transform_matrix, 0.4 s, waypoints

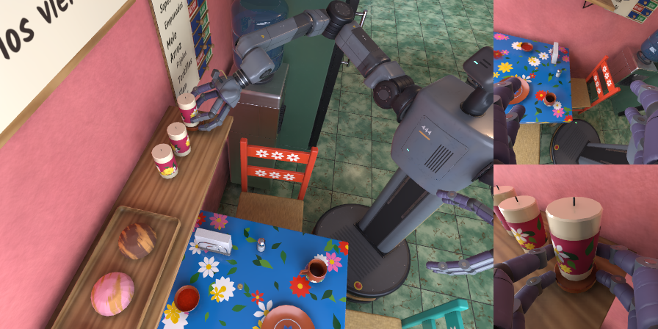R 726 -494 590, 88 -9 -46, -10 -99 0, 48, tips 22 -34 175, 22 34 176, -22 39 176, -22 -39 176. L 399 201 620, 32 -72 -62, -73 -61 32, 151, tips 22 88 176, 22 -88 176, -22 -88 176, -22 88 176. Camera 950 202 1302, -30 -50 -81, -85 52 0
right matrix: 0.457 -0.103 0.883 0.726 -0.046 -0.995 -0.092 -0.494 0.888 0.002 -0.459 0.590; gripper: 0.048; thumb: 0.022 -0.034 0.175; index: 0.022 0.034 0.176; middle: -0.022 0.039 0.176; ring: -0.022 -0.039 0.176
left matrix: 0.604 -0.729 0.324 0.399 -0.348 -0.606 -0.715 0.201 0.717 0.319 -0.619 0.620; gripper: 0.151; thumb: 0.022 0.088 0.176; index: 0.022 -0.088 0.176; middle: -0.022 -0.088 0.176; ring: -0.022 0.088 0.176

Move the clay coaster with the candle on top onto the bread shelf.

right matrix: 0.455 -0.102 0.885 0.726 -0.045 -0.995 -0.092 -0.494 0.889 0.002 -0.457 0.586; gripper: 0.034; thumb: 0.022 -0.019 0.171; index: 0.021 0.012 0.169; middle: -0.023 0.017 0.171; ring: -0.023 -0.016 0.171
left matrix: 0.604 -0.729 0.324 0.398 -0.348 -0.606 -0.716 0.202 0.718 0.319 -0.619 0.620
